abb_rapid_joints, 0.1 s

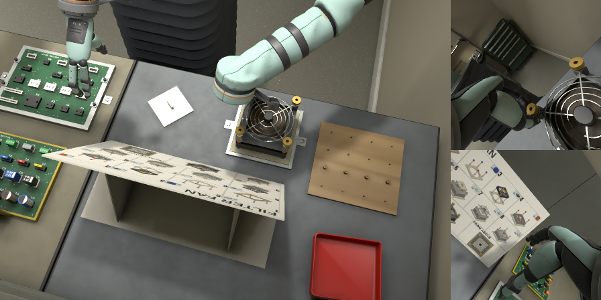R joints 121 25 -119 104 -126 59 -81, 462 15 245, 0 0 -100, 100 0 0, 81, tips 13 -10 103, 18 89 104, 3 90 105. L joints 43 57 -56 95 145 -137 -85, 337 300 99, 0 0 -100, 100 -3 0, 25, tips 13 -20 105, 20 -58 105, 5 -58 105. Torso joints 376. Base. Camera 843 374 933, -38 -10 -92, -25 97 0
T_ROB_R: MoveAbsJ [121.3,25.2,-118.6,104.2,-126.2,59.4,-80.8], vmax, fine, tool0;
T_ROB_R: g_MoveTo 80.6;
T_ROB_R: Set_thumb [12.6,-10.3,103.3];
T_ROB_R: Set_index [17.8,89.0,104.3];
T_ROB_R: Set_middle [3.4,89.6,105.3];
T_ROB_L: MoveAbsJ [43.2,57.0,-56.0,94.9,144.5,-137.4,-85.0], vmax, fine, tool0;
T_ROB_L: g_MoveTo 25.2;
T_ROB_L: Set_thumb [12.5,-20.2,104.6];
T_ROB_L: Set_index [19.7,-57.8,105.2];
T_ROB_L: Set_middle [5.3,-58.3,105.5];
Set_torso [375.6];
Set_base [0.0,0.0,0.0];

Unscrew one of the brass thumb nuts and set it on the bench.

T_ROB_L: MoveAbsJ [43.2,57.0,-56.0,95.0,144.5,-137.3,-84.9], vmax, fine, tool0;
T_ROB_L: g_MoveTo 16.1;
T_ROB_L: Set_thumb [12.5,-26.2,104.6];
T_ROB_L: Set_index [19.7,-52.8,105.2];
T_ROB_L: Set_middle [5.3,-53.2,105.5];
Set_base [0.1,-0.1,0.0];
